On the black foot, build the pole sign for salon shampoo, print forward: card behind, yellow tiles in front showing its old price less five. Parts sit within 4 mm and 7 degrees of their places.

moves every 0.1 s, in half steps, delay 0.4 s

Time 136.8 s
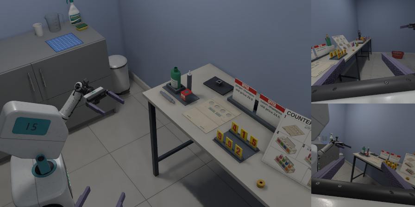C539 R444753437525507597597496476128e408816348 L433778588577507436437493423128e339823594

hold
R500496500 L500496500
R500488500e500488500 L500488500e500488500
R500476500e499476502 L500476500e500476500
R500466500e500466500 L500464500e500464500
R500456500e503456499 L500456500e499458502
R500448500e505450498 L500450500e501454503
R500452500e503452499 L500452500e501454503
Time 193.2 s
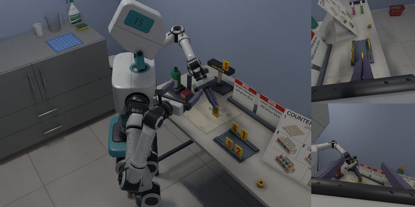C539 R526710539554507584584496446128e464773465 L571785595543568441419500441003e521731706

L508468598501498503500
L508468598
L506468598500498500500
L506468598
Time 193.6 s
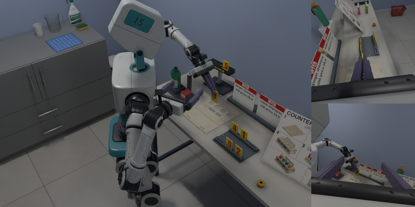C539 R526710539554507584584496446128e463773465 L571778614544568441420500440003e503730721

L506466598500498500500
L508466598502498501500
L509470599502498501500
L509474599500498500500
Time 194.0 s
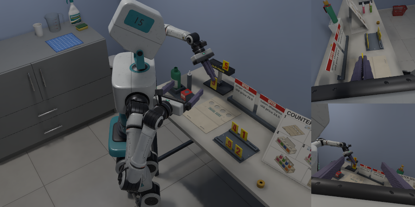C539 R526710539554507584584496446128e463773465 L573770638544568442421500439003e488733729

L516480599500496500500
L524490600e489494500
L534506595502498501500
L543520587
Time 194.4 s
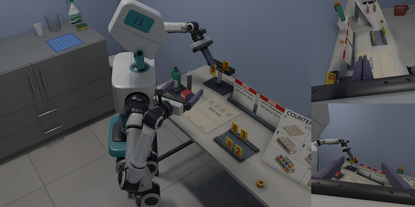C539 R526710539554507584584496446128e463773465 L574762660545568442421500438003e479735732

L547534572502496501500
L546538557
L534532535501498498500
L521522518
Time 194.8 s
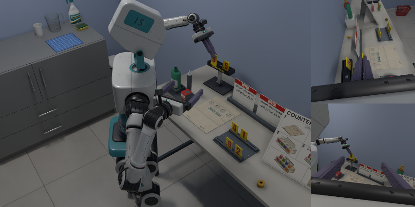C539 R526710539554507584584496446128e463773465 L578760680546568443422499437003e477735732

L510516508
L504512501
L501506498
L500502500
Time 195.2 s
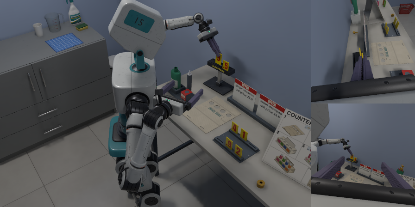C539 R526710539554507584584496446128e463773465 L588767695546568443423499436003e483735730

hold
L500500500
hold
L501504498
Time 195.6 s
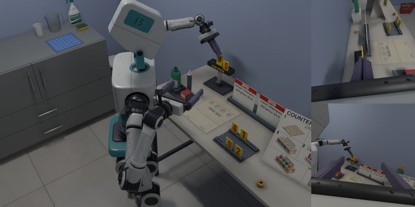C539 R526710539554507584584496446128e463773465 L590770696547568444423500436003e484736730

L500508500
L500512500
L500512500
L500510500
L500510500
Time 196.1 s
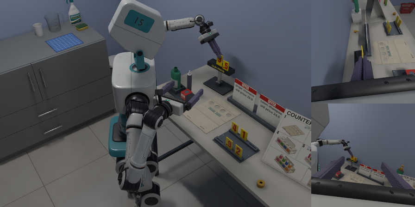C539 R526710539554507584584496446128e463773465 L590771696547568444423500436003e484736730

L500510500
L500510500
L499510502
L499510502
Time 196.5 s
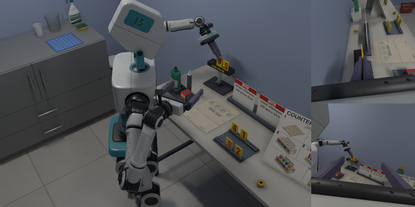C539 R526710539554507584584496446128e463773465 L590773696547568444423500436003e484737730

L500510500
L500510500
L500506500
hold
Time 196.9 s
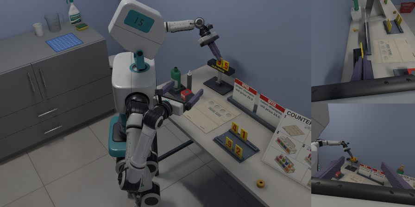C539 R526710539554507584584496446128e463773465 L590775696547568444423500436003e483737731

hold
L500502500500500500527
hold
hold
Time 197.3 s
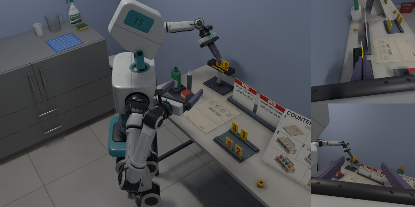C539 R526710539554507584584496446128e463773465 L590777696547568444423500436003e483738731

hold
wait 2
L500500500
hold
hold
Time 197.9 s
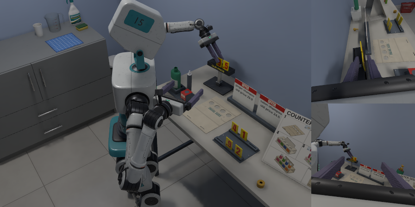C539 R526710539554507584584496446128e463773465 L590777696547568444423500436030e483738731

L500490500
L500478500
L500466500
L501456496
L503448486
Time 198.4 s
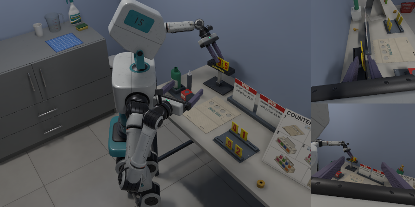C539 R526710539554507584584496446128e463773465 L590777696547568444423500436030e483738731

L506448472500502500506
L510468442498504499500
L510490417
L513512403498502499500e513492494
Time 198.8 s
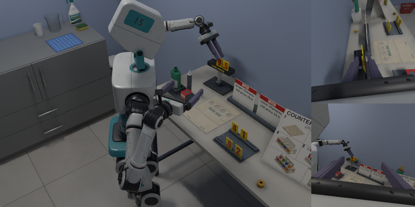C539 R526710539554507584584496446128e463773465 L590770696547568444423500436030e484736730

L514526401497502497500
L514534401
L513538403498502499500
L513536403498504499500
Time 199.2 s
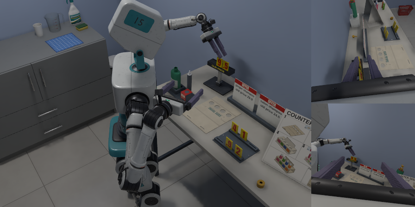C539 R526710539554507584584496446128e463773465 L591763684546568442422500437030e487734729

L513538403
L513538403497502497500e545496476
L513536403497502497500
L513534403
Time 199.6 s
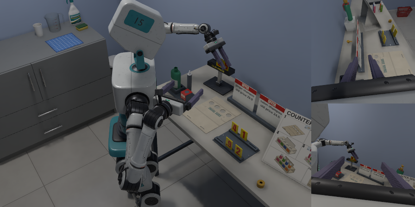C539 R526710539554508584584496446128e463773465 L595770662546566441421500438036e493734727

L511538402498502499500
L513538403
L515536404499502497500
L513536403497502497500
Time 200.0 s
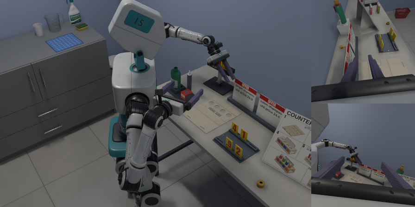C539 R526710539554508584584495446128e464773465 L598778640546565439420500440036e503733721

L513538403e556498437
L514536405e554494432
L515534404499502497500e552500425
L513538403
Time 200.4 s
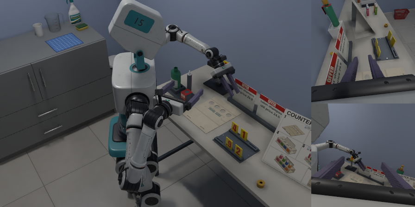C539 R526710539554508584584495446128e464773465 L601786618545564438419500441036e516734711

L514538407
L514532414
L512528426498500499500
L508520448
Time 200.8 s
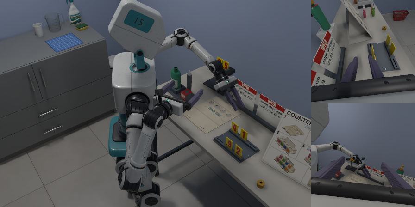C539 R526710539554507584584496446128e463773465 L604795596545563436418500442036e528734696

L507512469
L503506486
hold
hold
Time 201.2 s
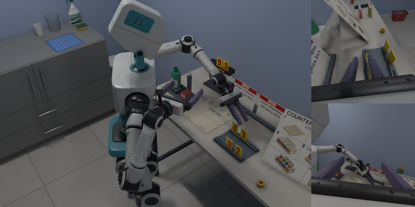C539 R526710539554508584584496446128e464773465 L606802577545562436418500443036e536737680

hold
hold
L503508499500500500486
L504520495
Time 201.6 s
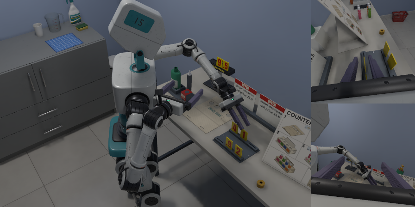C539 R526710539554507584584496446128e464773465 L607804572545562435418500443036e538739675

L503534492
L503542492501502498500e504520482
L505532493
L504520495
L503512499
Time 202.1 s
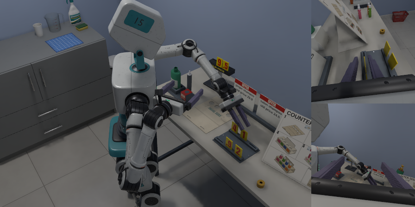C539 R526710539554507584584496446128e464773465 L608806572545562435418500442024e538740675

hold
hold
L499500502500500500478
hold
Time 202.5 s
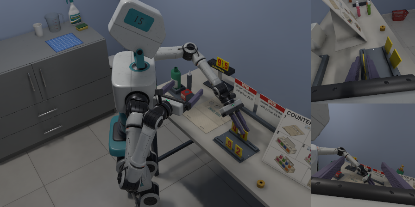C539 R526710539554508584584495446128e463773466 L608813570545561435418500443022e538744672

L500500500
hold
hold
hold
hold
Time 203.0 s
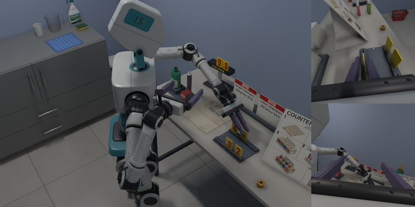C539 R526710539554507584584496446128e463773466 L608813571545561435418500443022e538744672

hold
L500492500
L500486500
L500476500
L501468504
L502456520502498501500
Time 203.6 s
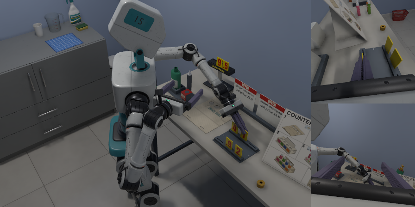C539 R526710539554507584584496446128e463773466 L608813570545561435418500443003e538744672

L504446537
L506442561500498500500
L505446580
L507448589499498502500
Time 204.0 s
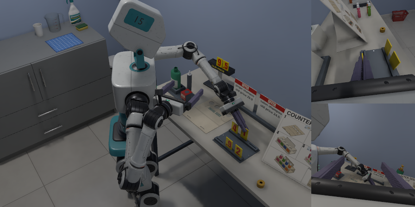C539 R526710539554507584584496446128e463773466 L608809571545561435418500443003e538742673

L507454589499498502500
L506456591500498500500
L501458594500498500500e461488563
L494458594500498500500
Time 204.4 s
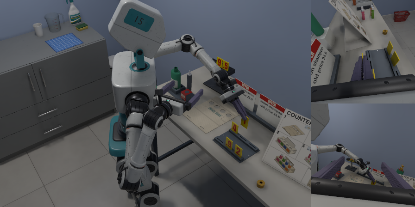C539 R526710539554507584584496446128e463773466 L610796584546562436419501442003e534735685

L488462593
L482462593500498500500
L476464591
L470464589
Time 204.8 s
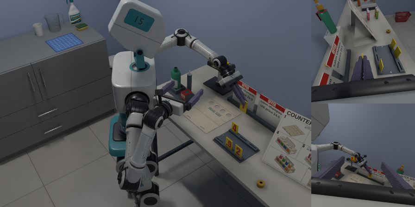C539 R526710539554507584584496446128e463773466 L610786604547562437420500440003e526733700

L466466590
L462468590499498502500
L458468587
L455468586500498500500
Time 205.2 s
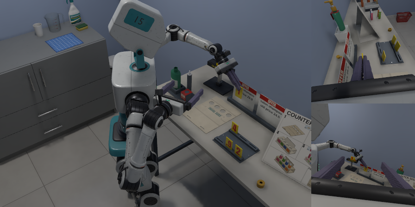C539 R526710539554507584584496446128e463773466 L606777625548561438421501439003e514733713

L451470584e427494533
L451472584e433498527
L451474584
L450478586501498503500
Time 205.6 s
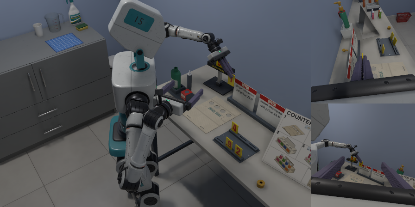C539 R526710539554507584584496446128e463773466 L598770645549561438422500438003e500734724

L454480588
L459484592500498500500
L466490596
L478502598
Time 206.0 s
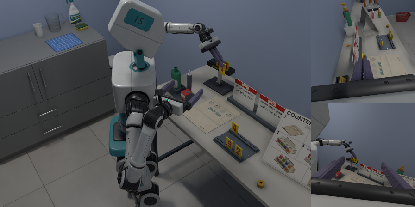C539 R526710539554507584584495446128e463773466 L587763664550561438422500437003e483734730

L492514595502498501500
L510528580
L524536564
L526534541500498500500
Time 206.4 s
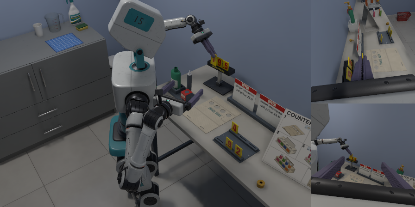C539 R526710539554507584584496446128e463773466 L577760685551561439423500436003e471737733

L518524521
L510514508
L504510501
L500508500
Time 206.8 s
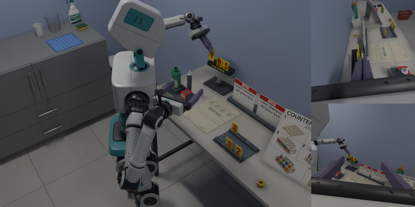C539 R526710539554507584584496446128e463773466 L578764701551562440423500436003e471737733

hold
hold
hold
L501500498
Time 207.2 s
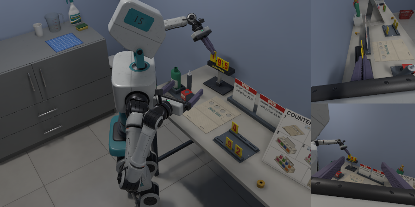C539 R526710539554507584584496446128e463773466 L581769705551561440424501435003e473738733

L503504499
L502506501
L502506501
L500508500
L500510500
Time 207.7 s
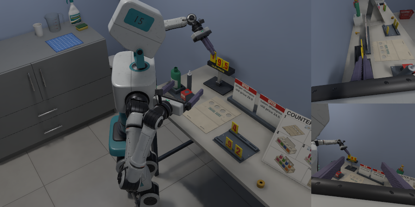C539 R526710539554507584584496446128e463773466 L581770705551561440424501435003e473738733

L500510500
L500510500
L500510500
L500510500
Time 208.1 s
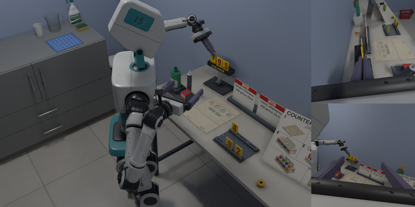C539 R526710539554507584584496446128e463773466 L581771705551561440424500435003e473738733

L500510500
L500510500
L500510500
L500510500
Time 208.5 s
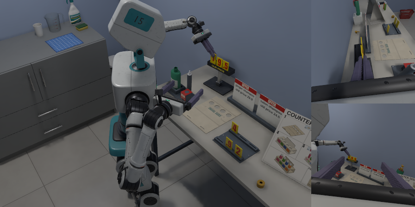C539 R526710539554507584584496446128e463773466 L581773705551561440424500435003e473738733

L500508500
L500504500
hold
hold
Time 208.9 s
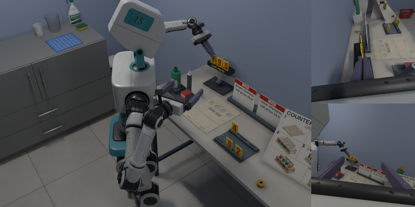C539 R526710539554507584584496446128e463773466 L581776705551561440424500435003e473739733

hold
hold
hold
L500500500499500502527
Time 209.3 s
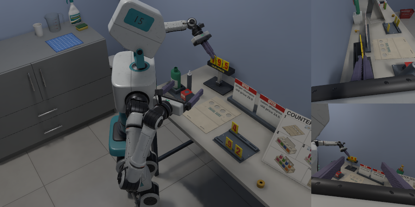C539 R526710539554507584584496446128e463773466 L581776705552561440424501435003e473739733

hold
hold
hold
hold
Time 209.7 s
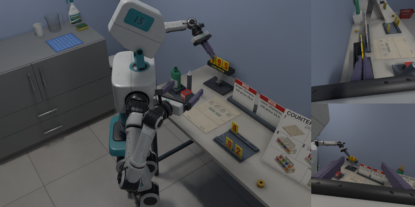C539 R526710539554507584584496446128e463773466 L581776705552561440424501435003e473739733

L500500500
hold
hold
hold
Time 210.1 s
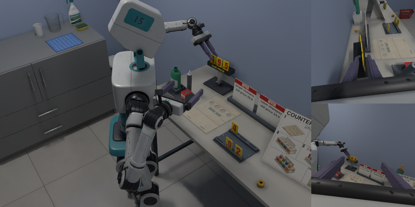C539 R526710539554507584584496446128e463773466 L581777705551562440424500435030e473739733

hold
hold
hold
hold
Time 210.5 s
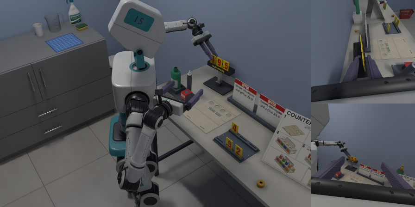C539 R526710539554507584584496446128e463773466 L581777705551562440424500435030e473739733

hold
hold
L500492500501500498500
L500480500
